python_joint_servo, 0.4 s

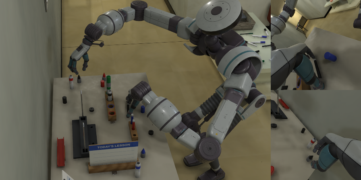R joints 124 67 -86 99 -106 58 -154, 819 -396 89, 1 0 -100, 99 17 1, 34, tips 22 31 153, 34 85 155, 9 85 154. L joints 89 34 -52 115 83 -75 -53, 647 -31 19, 32 -14 -94, 39 92 -1, 70, tips 21 5 153, 21 -117 154, 8 -54 88. Torso joints 288. Base. Camera 1307 1384 1384, -35 -70 -62, -91 41 4
right.servo_j([2.163, 1.177, -1.495, 1.736, -1.847, 1.020, -2.683])
right.gripper.move(0.034)
right.move_thumb(0.022, 0.031, 0.153)
right.move_index(0.034, 0.085, 0.155)
right.move_middle(0.009, 0.085, 0.154)
left.servo_j([1.553, 0.595, -0.912, 2.001, 1.441, -1.315, -0.928])
left.gripper.move(0.070)
left.move_thumb(0.021, 0.005, 0.153)
left.move_index(0.021, -0.117, 0.154)
left.move_middle(0.008, -0.054, 0.088)
torso.move(0.288)
base.move(0.000, 0.000, 0.000)

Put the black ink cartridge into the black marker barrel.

left.servo_j([1.573, 0.593, -0.902, 2.007, 1.454, -1.330, -0.907])
left.gripper.move(0.066)
left.move_thumb(0.021, 0.002, 0.153)
left.move_index(0.021, -0.116, 0.154)
left.move_middle(0.008, -0.054, 0.092)
